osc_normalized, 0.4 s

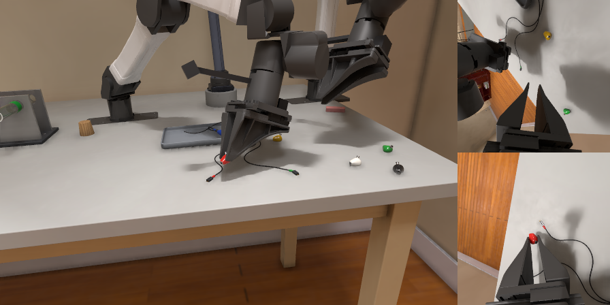R 495 -91 846, 31 -33 -89, -92 -33 -20, 15. L 408 123 901, 37 -50 -78, -25 76 -61, 18. Camera 945 -182 1047, -90 19 -40, 22 97 -4

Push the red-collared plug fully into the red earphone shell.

[-0.102, -0.146, 0.027, 0.220, -0.033, -0.397, 0.86, 0.030, -0.115, -0.025, 0.077, -0.110, -0.123, 0.53]
